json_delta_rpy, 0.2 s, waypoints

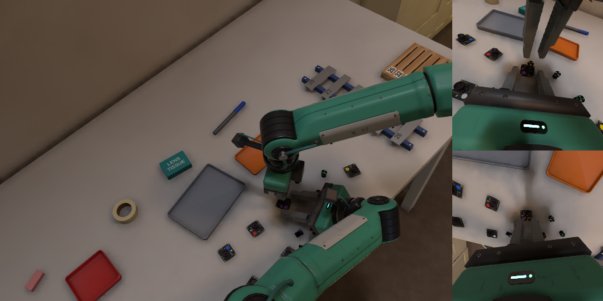R 686 -78 61, 0 1 -100, 55 -83 -1, 17. L 661 -84 16, 82 34 -46, 38 -93 0, 42. Camera 360 204 870, 51 -26 -82, -62 -77 -13

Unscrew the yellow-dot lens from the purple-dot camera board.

{"right": {"position": {"x": -0.9, "y": -0.8, "z": -6.1}}, "left": {"position": {"x": -0.2, "y": 0.0, "z": -0.4}}}
